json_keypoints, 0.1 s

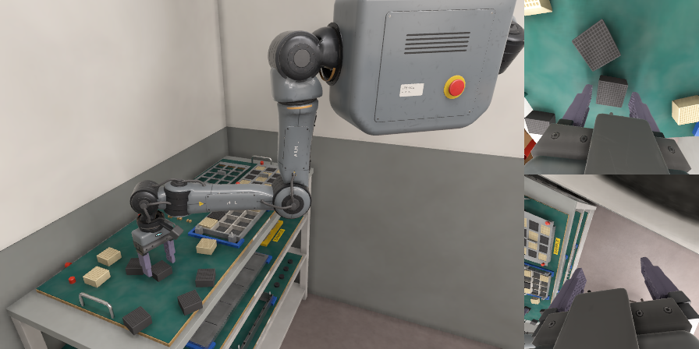R 560 -173 399, 0 0 -100, 0 -100 0, 94. L 77 613 47, 0 0 -100, 62 -78 0, 63. Base. Camera -725 455 656, 90 -15 -41, -18 -98 -3
{"right": {"points": [559.7, -173.2, 519.2, 559.7, -116.1, 399.2, 559.7, -230.1, 399.2]}, "left": {"points": [77.1, 613.4, 167.4, 103.1, 580.7, 47.4, 51.0, 645.8, 47.3]}, "base": [0.0, 0.0, 0.000]}

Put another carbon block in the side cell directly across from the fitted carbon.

{"right": {"points": [559.9, -173.0, 519.1, 559.8, -116.0, 399.1, 559.9, -230.0, 399.0]}, "left": {"points": [77.1, 613.4, 161.4, 103.1, 580.7, 41.4, 51.0, 645.8, 41.3]}, "base": [0.0, 0.0, 0.001]}
